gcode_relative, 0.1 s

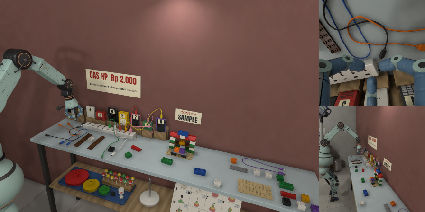R 506 -179 98, 7 -14 -99, 88 47 -1, 27, tips 0 -21 133, 19 11 133, -19 11 133. Base. Camera -825 -953 829, 91 13 -39, 15 -99 4

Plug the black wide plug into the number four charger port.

G91 G1 X3.8 Y1.3 Z-3.0 A1.3 B-1.2 C-10.5 S26.8
